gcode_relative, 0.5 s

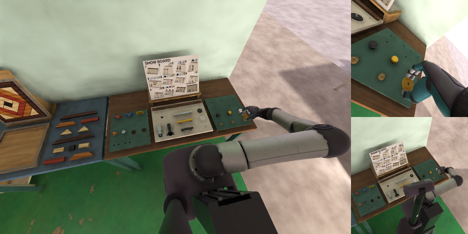R 357 -482 949, 0 0 -100, 100 0 0, 35, tips 15 21 124, 24 70 125, 7 71 125, -10 41 58, -21 40 53. Base. Head -12 60. Camera 6 137 1753, 49 -10 -87, -20 -98 0

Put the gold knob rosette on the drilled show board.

G91 G1 X-0.4 Y115.7 Z2.5 A0.0 B0.0 C0.0 S20.4
M100 (ring) 0.2 0.9 -1.0
M100 (little) -0.3 0.7 -1.0
